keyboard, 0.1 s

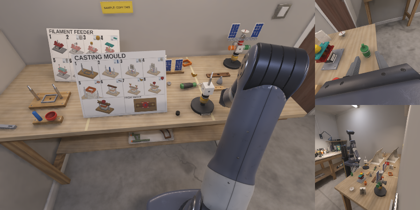R 481 554 505, 84 49 24, 28 -1 -96, 46. Base. Head -5 47. Camera 1510, 0 73 68, 100 0 0

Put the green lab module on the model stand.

> a1 f2 w1
